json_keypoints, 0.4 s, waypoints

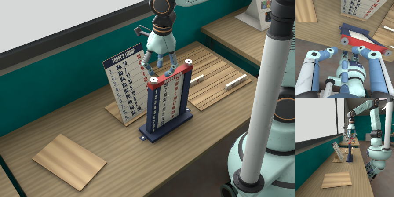R 328 207 343, -1 1 -100, -21 -98 0, 42, tips 0 -29 146, 25 14 147, -25 15 146. Base. Camera -317 796 1036, 55 -47 -69, -62 -78 3
{"arm": {"points": [329.4, 206.6, 463.1, 334.8, 237.5, 343.2, 321.9, 177.3, 342.9], "thumb": [0.0, -28.6, 146.4], "index": [25.1, 14.3, 146.7], "middle": [-24.8, 14.5, 146.3]}, "base": [0.0, 0.0, 0.000]}

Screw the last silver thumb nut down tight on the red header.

{"arm": {"points": [282.1, 188.1, 491.2, 287.2, 219.0, 371.3, 274.3, 158.5, 371.1], "thumb": [0.0, -28.6, 145.8], "index": [25.0, 14.3, 146.7], "middle": [-25.1, 15.2, 147.1]}, "base": [-0.1, 0.0, 0.000]}
